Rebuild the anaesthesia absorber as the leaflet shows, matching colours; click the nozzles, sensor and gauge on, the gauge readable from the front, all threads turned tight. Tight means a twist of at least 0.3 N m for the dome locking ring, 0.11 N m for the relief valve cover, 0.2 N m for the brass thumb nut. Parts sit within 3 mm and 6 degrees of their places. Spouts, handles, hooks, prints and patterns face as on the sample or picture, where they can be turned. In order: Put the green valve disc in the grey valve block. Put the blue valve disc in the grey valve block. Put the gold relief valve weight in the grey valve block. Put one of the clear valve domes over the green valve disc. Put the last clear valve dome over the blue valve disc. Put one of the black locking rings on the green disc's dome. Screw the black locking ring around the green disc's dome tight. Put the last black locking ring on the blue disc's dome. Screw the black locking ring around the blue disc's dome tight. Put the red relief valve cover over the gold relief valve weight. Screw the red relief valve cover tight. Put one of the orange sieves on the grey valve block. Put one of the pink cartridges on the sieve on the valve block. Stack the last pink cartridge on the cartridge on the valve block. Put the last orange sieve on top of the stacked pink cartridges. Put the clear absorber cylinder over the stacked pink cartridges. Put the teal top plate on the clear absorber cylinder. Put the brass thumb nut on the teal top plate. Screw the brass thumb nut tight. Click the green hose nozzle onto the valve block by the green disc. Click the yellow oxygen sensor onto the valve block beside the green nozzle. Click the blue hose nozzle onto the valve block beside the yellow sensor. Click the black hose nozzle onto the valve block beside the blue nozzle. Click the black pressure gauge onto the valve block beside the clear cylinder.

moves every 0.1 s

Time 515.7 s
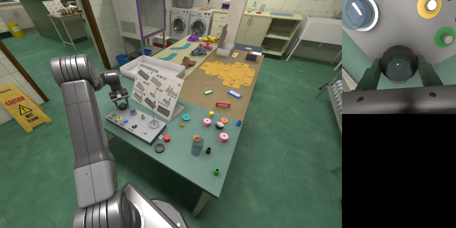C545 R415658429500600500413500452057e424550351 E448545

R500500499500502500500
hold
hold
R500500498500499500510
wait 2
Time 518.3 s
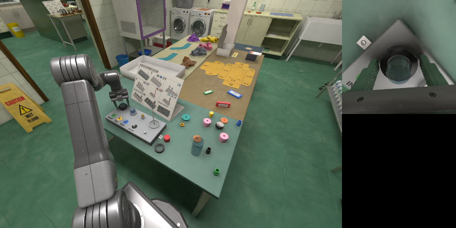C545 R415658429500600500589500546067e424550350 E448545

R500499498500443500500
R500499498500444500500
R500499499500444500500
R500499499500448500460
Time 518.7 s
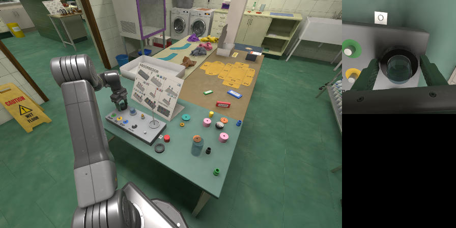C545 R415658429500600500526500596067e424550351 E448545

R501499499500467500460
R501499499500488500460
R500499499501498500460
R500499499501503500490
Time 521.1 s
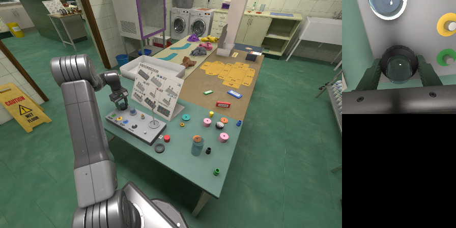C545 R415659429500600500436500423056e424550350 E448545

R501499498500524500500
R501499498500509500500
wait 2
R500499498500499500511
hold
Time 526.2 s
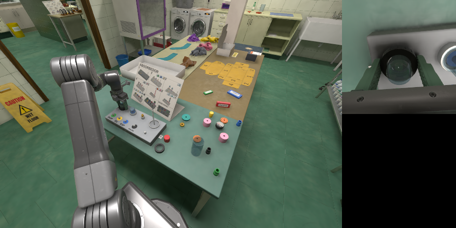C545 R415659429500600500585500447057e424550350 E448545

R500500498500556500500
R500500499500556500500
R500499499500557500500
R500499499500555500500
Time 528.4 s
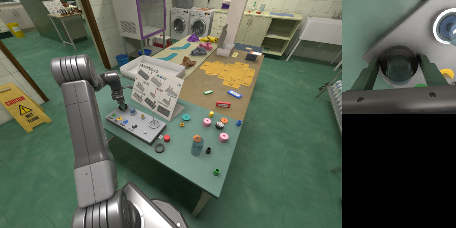C545 R415659429500600500550500413067e424551351 E448545

R500499498500444500500
R500499498500444500500
R500499499500444500500
R500499499500444500500
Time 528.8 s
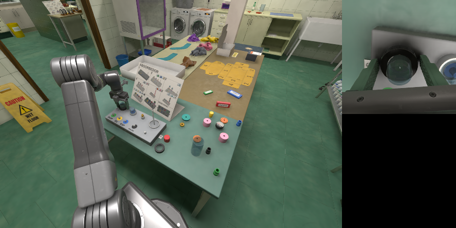C545 R415659429500600500598500478067e424551351 E448545

R501499499500444500500
R501499498500444500500
R500499498500443500500
R500499499500443500500
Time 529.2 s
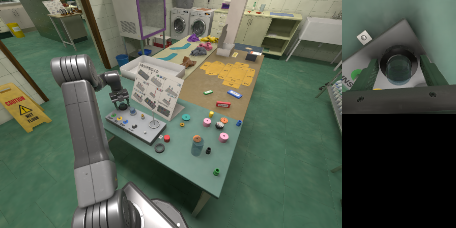C545 R415659429500600500581500558067e424551351 E448545

R500499499500444500500
R500499499500444500500
R500498499500456500460
R500499499500479500460
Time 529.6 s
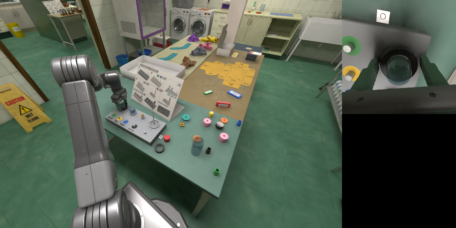C545 R415659429500600500525500597067e424551351 E448545

R500499499501495500460
R500499499501500500460
R500499499500500500490
R500499499501500500490
R500499499501512500490
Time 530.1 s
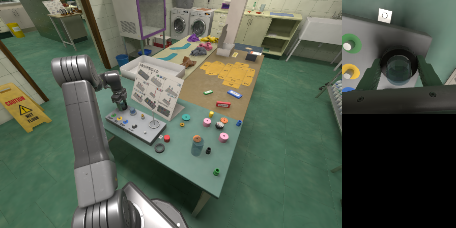C545 R415659429500600500524500597056e424551351 E448545

R500499499500532500500
R500499499500548500500
R500499499500554500500
R500499499500556500500
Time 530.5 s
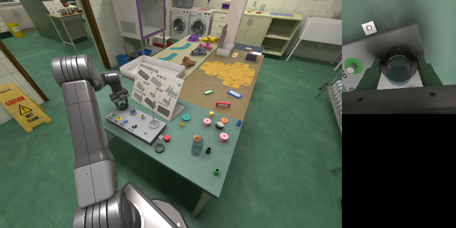C545 R415659429500600500575500566056e424551351 E448545

R500499499500556500500
R500499499500556500500
R501499499500556500500
R500499499500557500500
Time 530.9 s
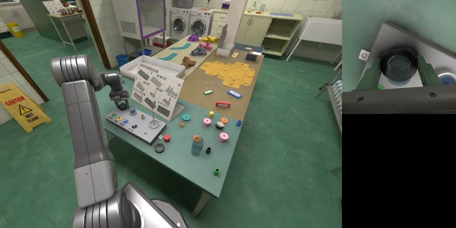C545 R415659429500600500599500489056e424551351 E448545

R500499499500557500500
R500499499500556500500
R500499499500556500500
R500499499500556500500
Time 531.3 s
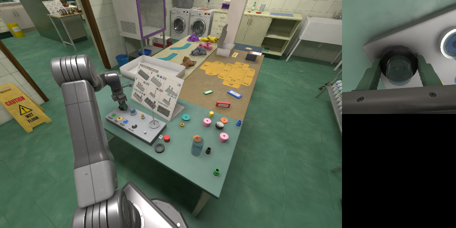C545 R415659429500600500567500426056e424551351 E448545

R500499499500557500500
R500499498500557500500
R501499499500557500500
R501499499500544500500
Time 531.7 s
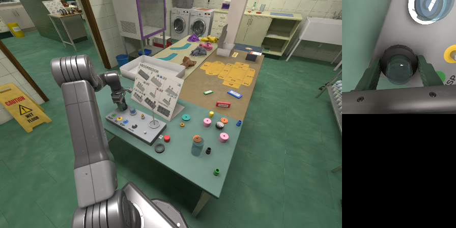C545 R415659429501600500483500401058e424551351 E448545

R501499498500523500500
R500499499500507500490
R500499499500502500490
R500499499500502500490
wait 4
R500499499500502500516
hold
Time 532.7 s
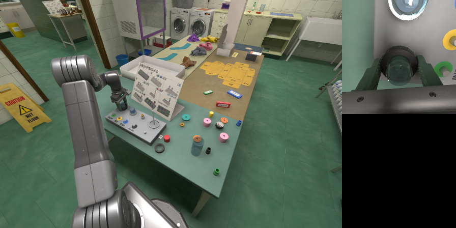C545 R415659429500600500466500406056e424551351 E448545

hold
hold
hold
hold
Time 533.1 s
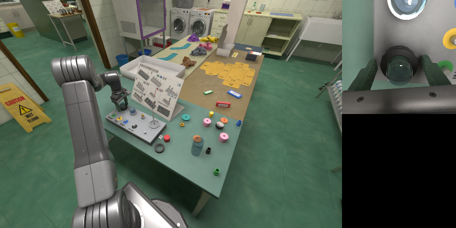C545 R415659429500600500464500407072e424551351 E448545

R500494498
R500486498
R501474497
R502462493500498500500
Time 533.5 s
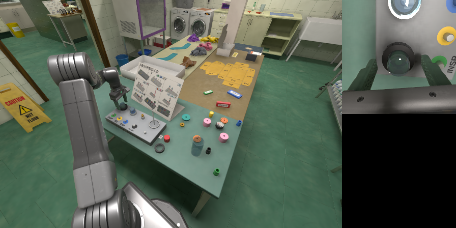C545 R415652428500600500464500407072e425548349 E448545

R506463482500490500500
R512476466500478500500
R518489454500470500500
R521496450500468500500
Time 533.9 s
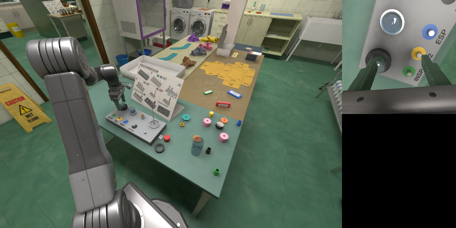C545 R421643414500600500497500400072e429535338 E448545

R524499450500467500500
R526502451500467500500
R529505453499467500500
R531508455499467500500
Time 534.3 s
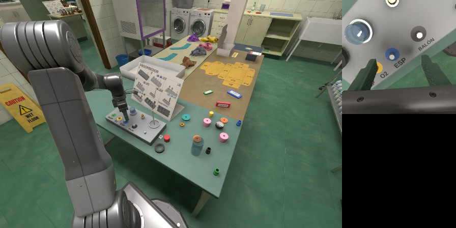C545 R432645394500600500545500411072e435524326 E448545

R533509457500467500500
R535509458500467500500
R537509460500467499500
R539509463500467499500
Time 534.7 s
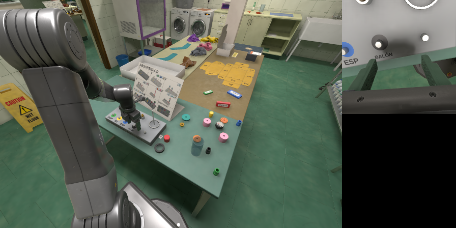C545 R448649377500600501582500442072e441519319 E448545

R541509465499467500500
R542510467499467500500
R544510470500467499500
R545510472500467499500
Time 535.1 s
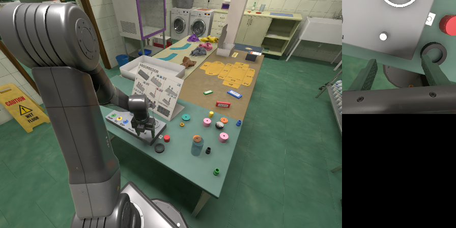C545 R466653363500600500599500487072e450517316 E448545

R543513475500467499500
R538519480500469499500
R528521486500475499503
R517520492500483500500
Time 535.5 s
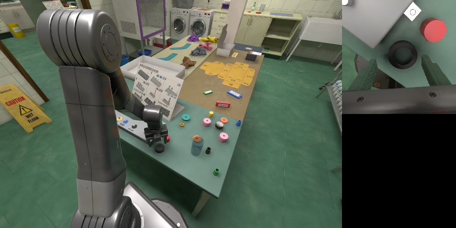C545 R480661356500600500596500527072e458519320 E448545

R508515496500491500500
hold
hold
hold
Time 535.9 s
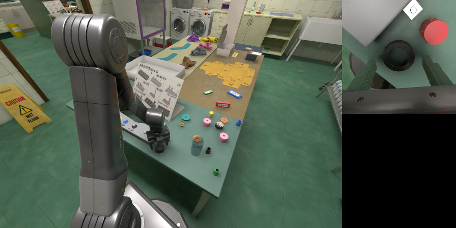C545 R482664355500600500595500532075e461521323 E448545

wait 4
R499500500
hold
hold
R499500499
hold
R500501499
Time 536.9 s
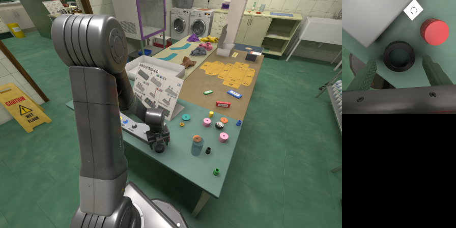C545 R481664356500600500595500532075e460521324 E448545

R500506499
R499512499
R499515500
R500514500
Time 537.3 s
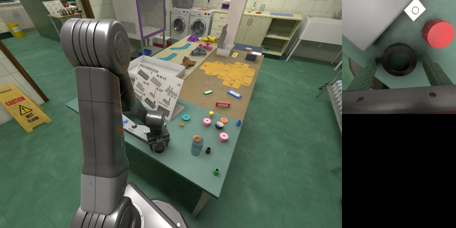C545 R481669356500600500595500532075e461524328 E448545

R500509499
hold
hold
R499499499500500500460
